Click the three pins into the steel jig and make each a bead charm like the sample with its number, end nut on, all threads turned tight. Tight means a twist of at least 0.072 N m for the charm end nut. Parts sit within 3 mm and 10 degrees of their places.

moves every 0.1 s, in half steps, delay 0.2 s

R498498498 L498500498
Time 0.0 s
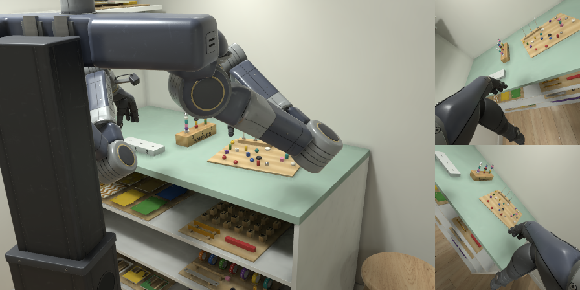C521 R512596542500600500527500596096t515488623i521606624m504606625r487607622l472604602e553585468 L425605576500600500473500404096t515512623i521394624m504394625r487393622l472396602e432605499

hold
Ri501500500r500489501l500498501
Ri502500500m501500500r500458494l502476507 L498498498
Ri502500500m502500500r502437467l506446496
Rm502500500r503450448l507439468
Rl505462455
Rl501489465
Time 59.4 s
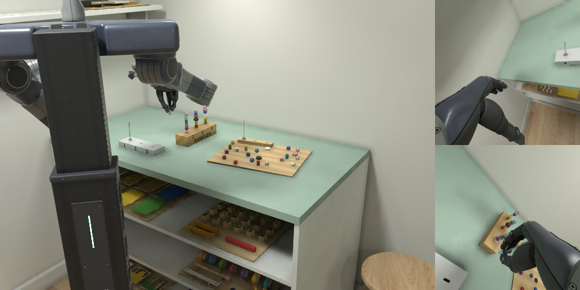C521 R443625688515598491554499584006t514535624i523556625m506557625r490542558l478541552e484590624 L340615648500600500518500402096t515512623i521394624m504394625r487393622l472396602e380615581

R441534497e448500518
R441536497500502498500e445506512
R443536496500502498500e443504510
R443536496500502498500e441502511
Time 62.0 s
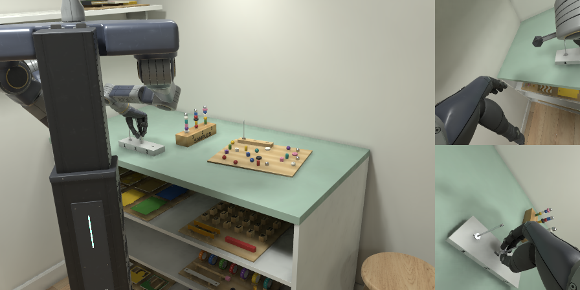C521 R411653687519597488556499583006t514535624i523556625m506557625r490542558l478541552e452596628 L340615648500600500518500402096t515512623i521394624m504394625r487393622l472396602e380615582

R500506498
R500504498
R500502498502500502500
R498500498505500503500
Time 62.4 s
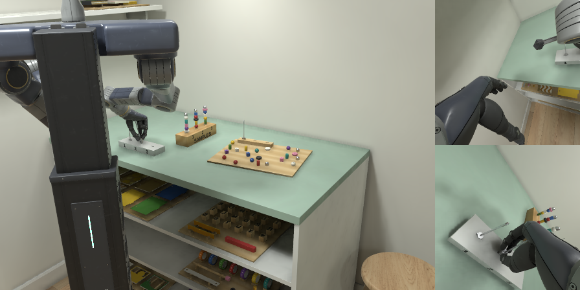C521 R410656688519597488556499583006t514535624i524554625m506557625r490542558l478541552e451596627 L340615648500600500518500402096t515512623i521394624m504394625r487393622l472396602e380615581

R502500498508500511500
R507500495513500520500e547516489
R511500490518500524500e560522481
R511500490518500524500
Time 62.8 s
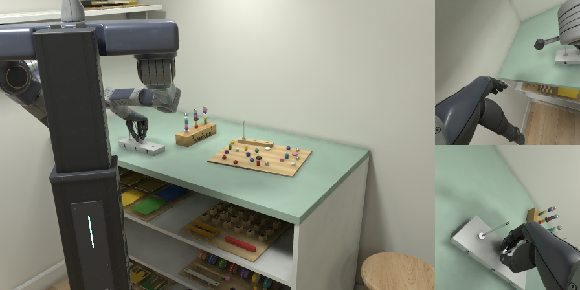C521 R410657688515598491556499583006t514535624i524554625m506557625r490542558l478541552e453598626 L339615648500600500518500402096t515512623i521394624m504394625r487393622l472396602e380615582

R507500493510500515500
hold
hold
R500500498500500500500
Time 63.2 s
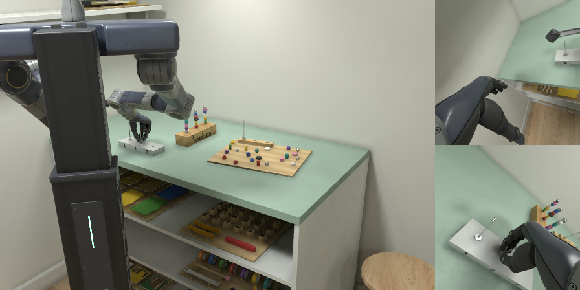C521 R412657687500600503556498583006t514535624i524554625m506557625r490542558l478541552e464603622 L340615648500600500518500402096t515512623i521394624m504394625r487393622l472396602e380615581

hold
Rt500503499i499499499m500498499
Rt499500500i500499500m500499500
R500498498t500499500i500502500m500502500
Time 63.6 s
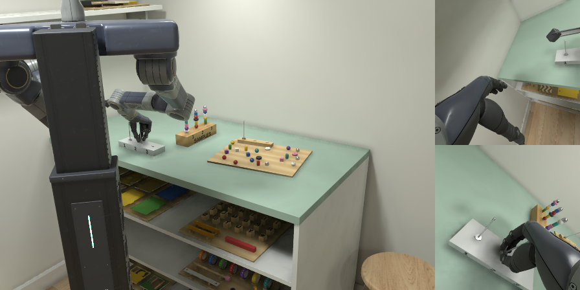C521 R411657687500600503556498583006t514535624i524554625m506557625r490542558l478541552e464603622 L340615648500600500518500402096t515512623i521394624m504394625r487393622l472396602e380615581

Rt500498500i500503500m500503500
Rt500498500i500503500
hold
R499496496500502500500t501500500i500503500m500501500r500500502l500499502
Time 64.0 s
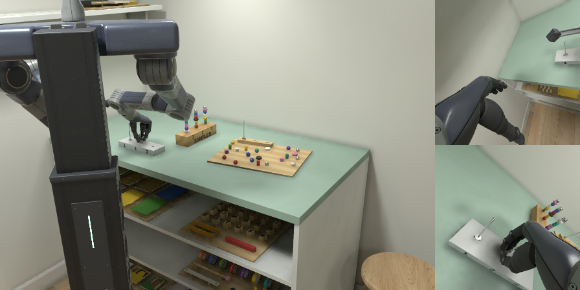C521 R412657687500600503556498583010t514533624i524556625m506559625r490542558l478541552e464603622 L340615648500600500518500402096t515512623i521394624m504394625r487393622l472396602e380615581

R499490494496504501500t501501500m500501500l500499504
R499490494496504499500t501506500i500497501m500495500r500498508l501498507
R499494496498504498500i500498501
Rt500506500i500496500m500495500
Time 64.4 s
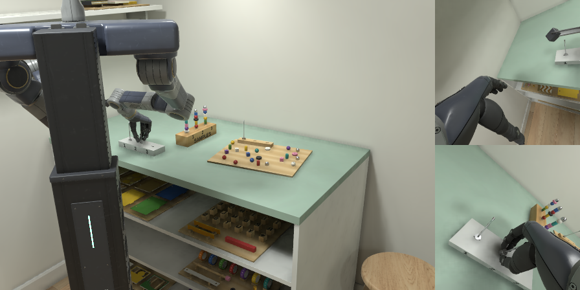C521 R411656686499600501557499582013t514532624i524559625m506560625r490542559l478540554e464602622 L340615648500600500518500402096t515512623i521394624m504394625r487393622l472396602e380615581

Rt500505500i500494500m500495500
Rt500505500m500495500
Rt500501499i500497499m500499499
Rt500505498m500497498r500500499
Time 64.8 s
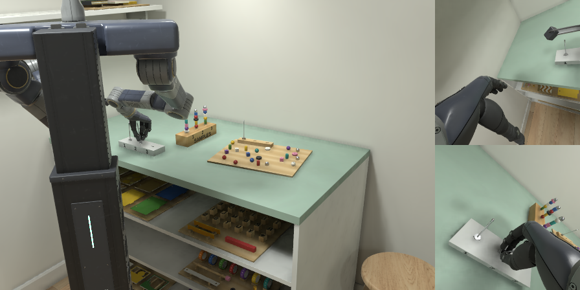C521 R411655686500600500559500581002t515538625i524555626m506555626r490540566l479539559e463602623 L340615648500600500518500402096t515512623i521394624m504394625r487393622l472396602e380615581

Rt501510496i499499498m500495496r500500497l500500498
Rt501512496i499497499m500493497l501500497
Ri499497499r500500497
R499502496r500500497l501501497
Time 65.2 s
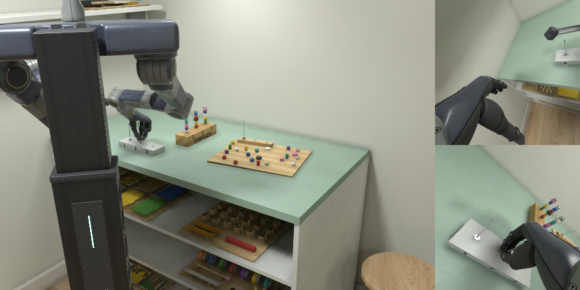C521 R411655686500600500559500581000t515540624i524552625m506555626r490540565l479539559e463602623 L340615648500600500518500402096t515512623i521394624m504394625r487393622l472396602e380615581

R499506496
R499510496r500500497l500500498
R497514496r500500497l500500498
R497516496
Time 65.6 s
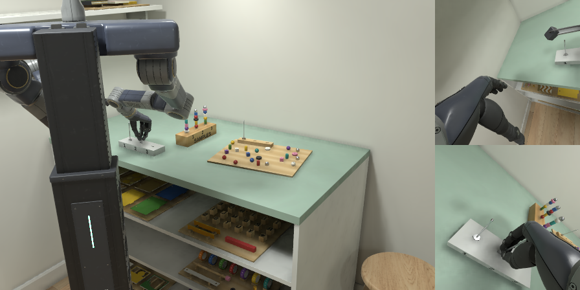C521 R412656686500600501559499581000t516543623i524553625m506556627r490540561l479540555e463602622 L340615648500600500518500402096t515512623i521394624m504394625r487393622l472396602e380615581

R497518496r500501497l500501498
R497518496
R497522496
R497526496r500501499l500501499
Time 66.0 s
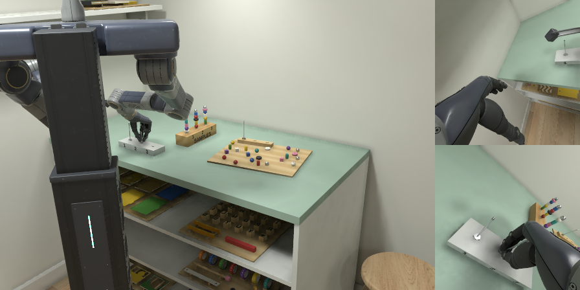C521 R412657686500600501559499581000t515543623i524553625m506556627r490540558l479540553e463603622 L340615648500600500518500402096t515512623i521394624m504394625r487393622l472396602e380615581

R497528496
R499532496
R500530498r499501499
R499530496
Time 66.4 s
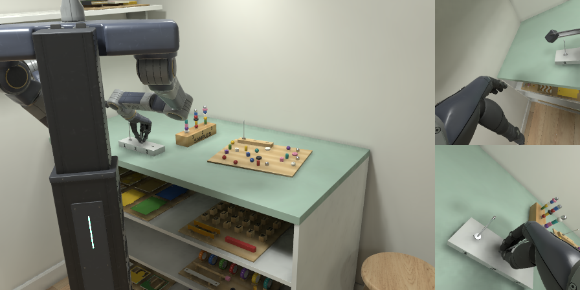C521 R412658686500600501559499581000t515543623i524553625m506556627r490542556l478541551e462603622 L340615648500600500518500402096t515512623i521394624m504394625r487393622l472396602e380615581

R499536496
R499538496
hold
hold
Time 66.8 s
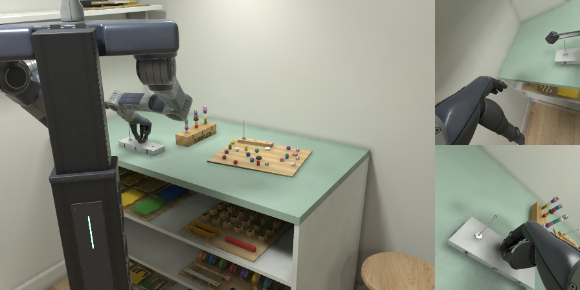C521 R411659686500600502559498581000t515543623i524552625m506556626r490542556l478542551e462603622 L340615647500600500518500402096t515512623i521394624m504394625r487393622l472396602e380615581

R499524496
R499514496t501506498i499498499m500495497
R499504496t500502499i500499499m500498499
R499494496t500499500i500501500m500501500e505494505
R499476496t500498500i500502500m500502500e507488509
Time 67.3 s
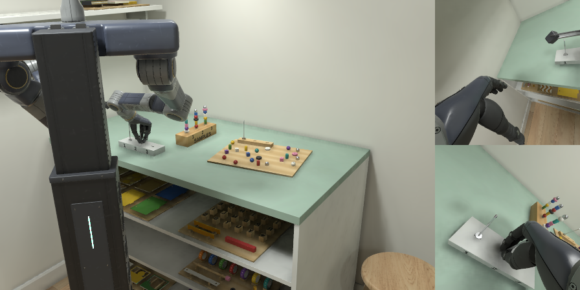C521 R411659686500600501559499581000t515542623i524552625m506556626r490542556l478542551e462603622 L340615648500600500518500402096t515512623i521394624m504394625r487393622l472396602e380615582

R500452498t500497500i500503500m500503500e507484509
R502426498t500496500i500505500m500504500e508476513
R502412498t500493501i500507501m500505500r500500503l500499502e507470517
R506414499t500494501m500504499r500499504l501498505e509470519
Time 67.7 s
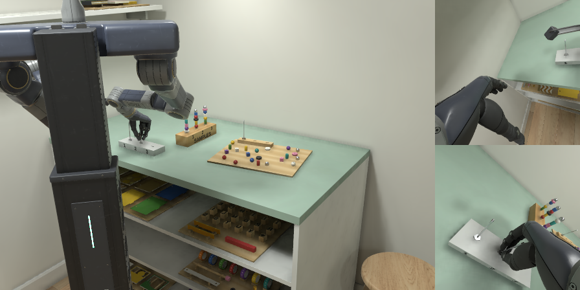C521 R411654686500600500558500581001t515540623i524555625m506558626r490542556l478542551e463601623 L340615649500600500518500402096t515512623i521394624m504394625r487393622l472396602e380615582

R514426500500498500500t500495501m500502499r500498507l500499504
R535446501i500502500r500500504
R553462502500498500500t500498500r500500504l500500502
R574470505500496500500
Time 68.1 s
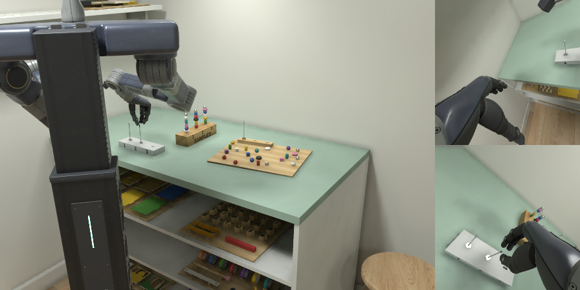C521 R413635686500600501558500581014t515533624i524561626m506563625r490541560l478540555e466596627 L340615648500600500518500402096t515512623i521394624m504394625r487393622l472396602e380616582

R592474507r500500502e569496478
R600478505500496500500r500500502l501500502e573494473
R602480507e570496467
R602484507500496500500r500499501e565500462
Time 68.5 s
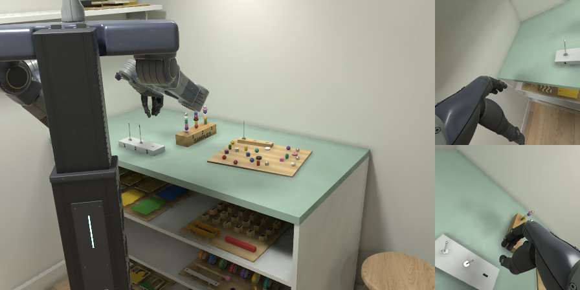C521 R429628688500600501556500583016t515532624i524562625m506563625r490541564l478540557e479595623 L340615648500600500518500402096t515512623i521394624m504394625r487393622l472396602e380615582

R602488507500496500500l500499501e561500459
R602496507500496498500e556500457
R602500507502496498500e550502454
R602506507502496500500e546504453
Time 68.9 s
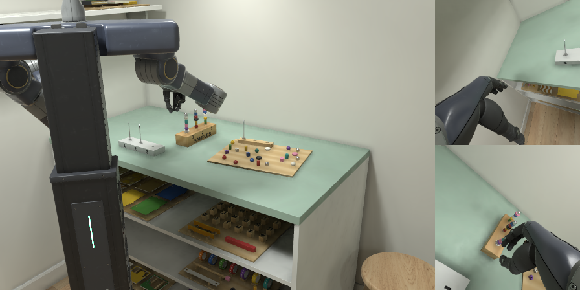C521 R452625690500600500554500584016t515532624i524562625m506563625r490540566l479539559e494595615 L340615648500600500518500402096t515512623i521394624m504394625r487393622l472396602e380615581

R602510507500496500500e540504454
R602514507500496500500e534502457
R602516507502496500500e528502459
R602518505502496500500e525500464
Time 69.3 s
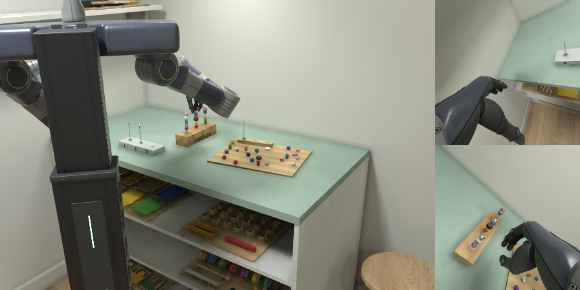C521 R475626692500600501551499586016t515532624i524562625m506563625r490540566l478539559e504595604 L340615648500600500518500402096t515512623i521394624m504394625r487393622l472396602e380615582

R600516505502496498500e520498471
R600516507502496498500e517494477
R600516507502496500500e514492484
R596514506502496500500e512492488
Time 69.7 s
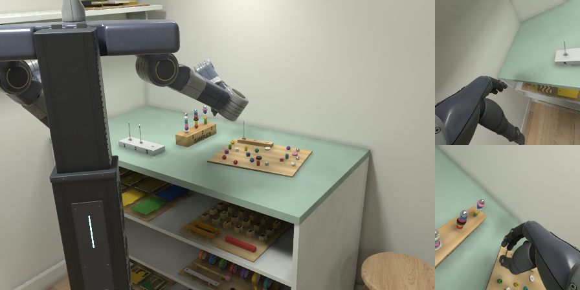C521 R498631694500600501548499588016t515532624i524562625m506563625r490540566l478539559e510595596 L340615648500600500518500402096t515512623i521394624m504394625r487393622l472396602e380615582

R588512505e510490497
R567508504502498500500
R545504501
R520500499
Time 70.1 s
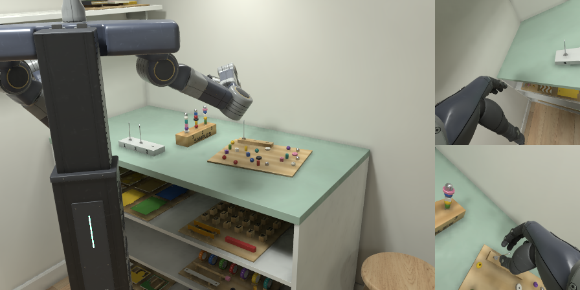C521 R520634696500600501545499589016t515532624i524562625m506563625r490540566l478539559e513593593 L340615648500600500518500402096t515512623i521394624m504394625r487393622l472396602e380615582

R504498497
hold
hold
hold
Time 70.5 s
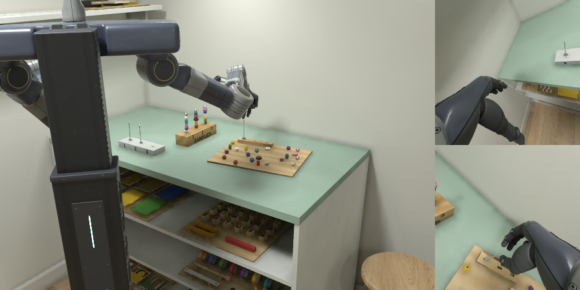C521 R526635697500600502545498590016t515532624i524562625m506563625r490540566l478539559e514592593 L340615648500600500518500402096t515512623i521394624m504394625r487393622l472396602e380615582

hold
hold
R495498497
hold
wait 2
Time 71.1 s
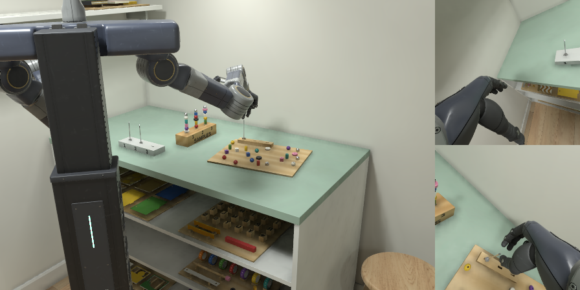C521 R526635696500600502545498589016t515532624i524562625m506563625r490540566l478539559e514593593 L340615648500600500518500402096t515512623i521394624m504394625r487393622l472396602e380615582

R495516497
R493536497
R495554497
R497568496e486518502
R498574498500498498500
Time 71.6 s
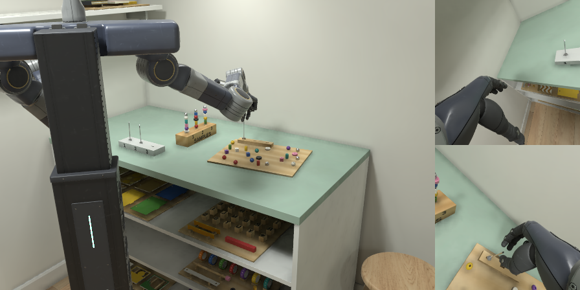C521 R525640696500600502545498589016t515532624i524562625m506563625r490540566l478539559e512595593 L340615648500600500518500402096t515512623i521394624m504394625r487393622l472396602e380615582

R498570498
R497554496500500500500
R497538496
R498518498
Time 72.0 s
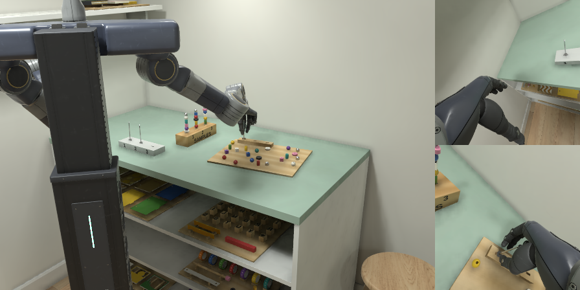C521 R525656696501600501544498590016t515532624i524562625m506563625r490540566l478539559e509599593 L340615648500600500518500402096t515512623i521394624m504394625r487393622l472396602e380615581

hold
hold
hold
R497502496
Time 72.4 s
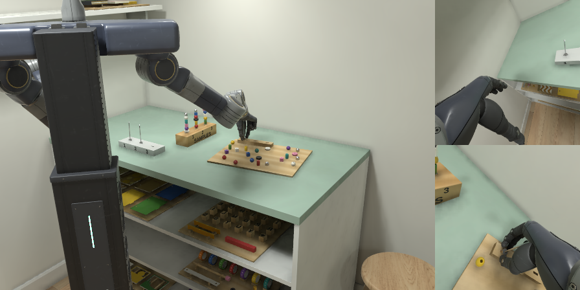C521 R525660696501600502544498590016t515532624i524562625m506563625r490540566l478539559e507601593 L340615648500600500518500402096t515512623i521394624m504394625r487393622l472396602e380615581

R497500496t500503500i500497500m500496500
Rt500504500i500496500
Ri500501500m500495500
Rt500504500i500501500m500495500
Rt500499500i500499500m501500500
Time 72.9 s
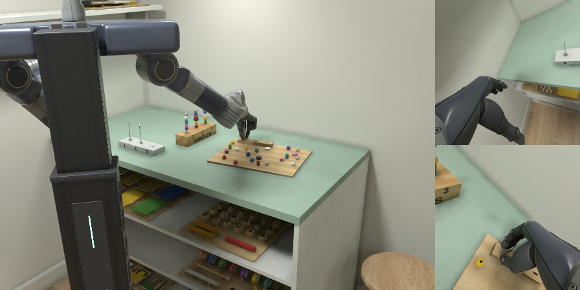C521 R525660696501600502544498590011t515534624i524561626m506559625r490540566l478539559e507601593 L340615648500600500518500402096t515512623i521394624m504394625r487393622l472396602e380615581

Rt501504499i500496499m500499499r500500499l501500499
R499500496t501506498m500498499r500500497l501501497
Ri499496499
Rr500500497l501500497
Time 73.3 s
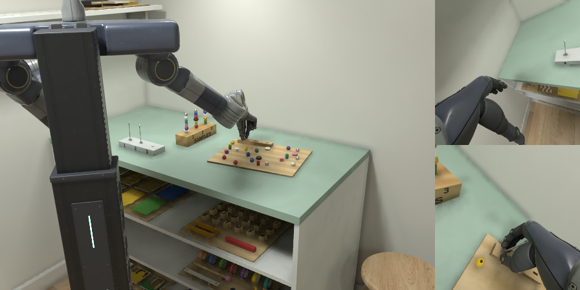C521 R525660696501600502544498590009t515535624i524560625m507558625r490540565l479539559e507601593 L340615648500600500518500402096t515512623i521394624m504394625r487393622l472396602e380615581

R498496498r500500497l500500498
R498492498l500500498
R500488498i500498500r500501498l500501498
R499484496
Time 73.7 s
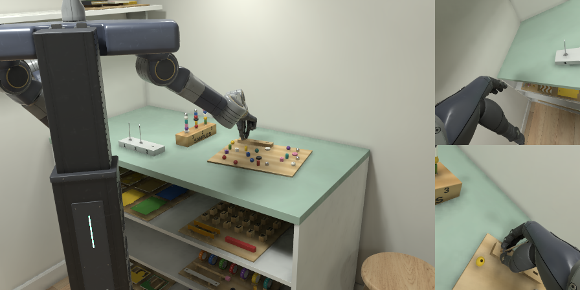C521 R525660696501600501544499590008t515536624i523559625m507558625r490540561l479539555e507601593 L340615648500600500518500402096t515512623i521394624m504394625r487393622l472396602e380615581

hold
R498494498i500497499m500497499r500501498
hold
hold
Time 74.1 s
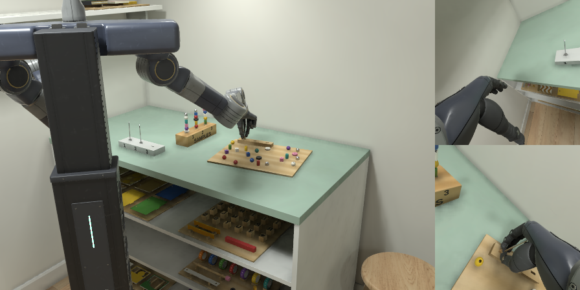C521 R525658696501600501544498590007t515536624i524559626m507558625r490541560l479540554e508600593 L340615648500600500518500402096t515512623i521394624m504394625r487393622l472396602e380615581

R500486498
R499474496t500506498m499497498l500501499
R495464497r500501499
R491460495t500506499i499497499
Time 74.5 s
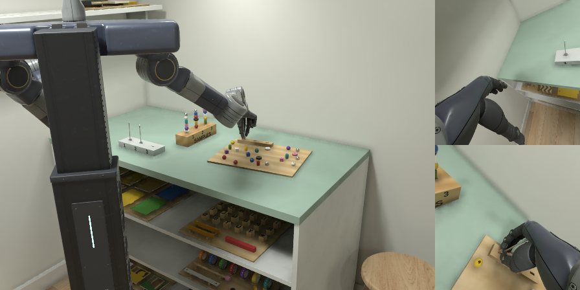C521 R525656696501600501544498590007t515536624i524558625m507558625r490542559l479540553e508600593 L340615648500600500518500402096t515512623i521394624m504394625r487393622l472396602e380615581

R483460494500502498500m500497499e512488500
R475462494
R462466491498502498500
R454470491497502496500
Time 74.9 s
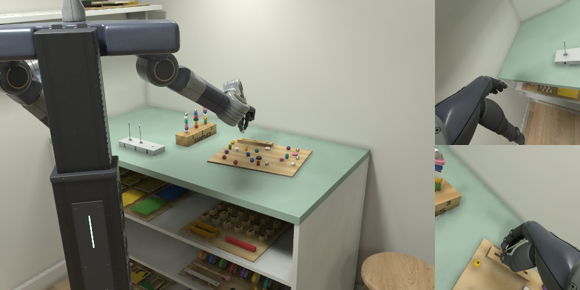C521 R523648696502600502545498589007t515536624i524558625m506557625r490542558l478541552e510598592 L340615648500600500518500402096t515512623i521394624m504394625r487393622l472396602e380615582

R444472488497502496500
R437472487497502496500
R435474487497502496500e496496511
R435474485498504498500
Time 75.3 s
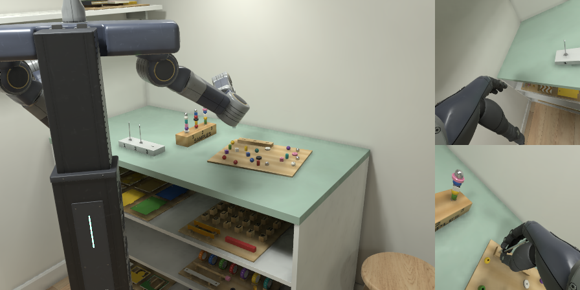C521 R512642694504600500546498589006t515536624i524558625m506557625r490542558l478541552e510598592 L340615648500600500518500402096t515512623i521394624m504394625r487393622l472396602e380615582

R437472485497504496500
R437472487497502496500
R435472487495502497500
R435472487e490490530
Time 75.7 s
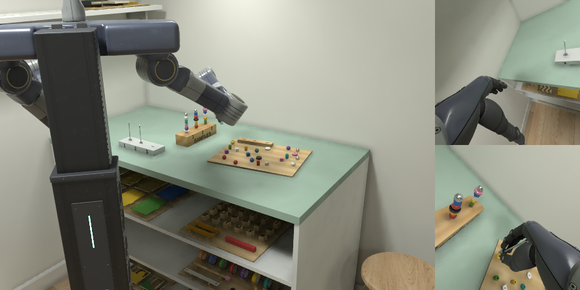C521 R498636691507600498548498587006t515536624i524558625m506557625r490542558l478541552e509598594 L340615648500600500518500402096t515512623i521394624m504394625r487393622l472396602e380615581

R435472487498502498500e490488530
R437472485497502496500e485488533
R437472485497502496500e481488535
R435472487497502496500e479490537
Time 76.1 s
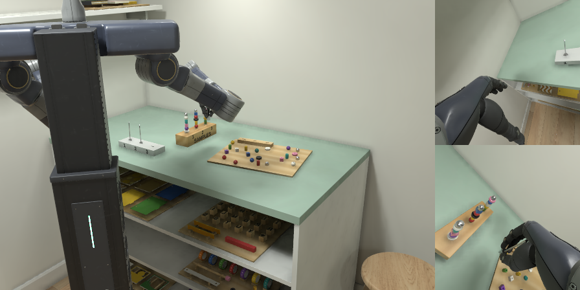C521 R484631688509600496550499587006t515536624i524558625m506557625r490542558l478541552e507597599 L340615648500600500518500402096t515512623i521394624m504394625r487393622l472396602e380615582

R435472487497504496500e476488540
R437474487497504496500
R439476487497502496500
R441480486497502496500
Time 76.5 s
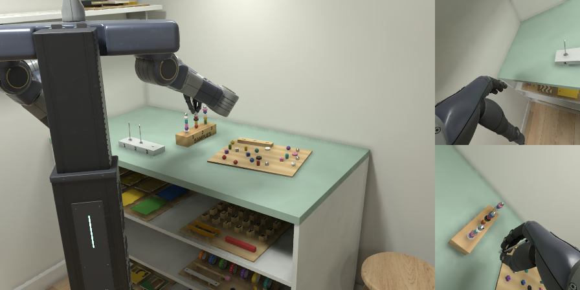C521 R471625686511599494552499585006t515536624i524558625m506557625r490542558l478541552e502595607 L340615648500600500518500402096t515512623i521394624m504394625r487393622l472396602e380615581

R450488487
R458496490498502498500
R458508490e475498522
R454520489498502498500e473502520
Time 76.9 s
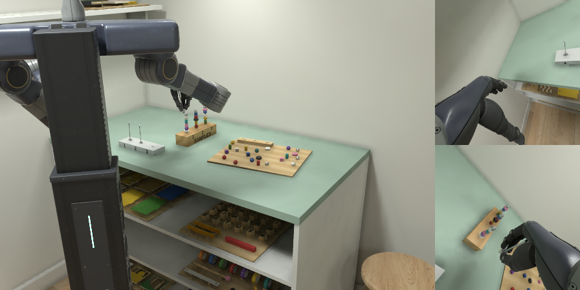C521 R459622683513599493553499585006t515536624i524558625m506557625r490542558l478541552e496593614 L340615648500600500518500402096t515512623i521394624m504394625r487393622l472396602e380615581

R450530489497502496500t499506498i499496499m500498500e466508517
R446534488497502496500e460512516
R445538486497502496500e458512516
R446540488499502496500
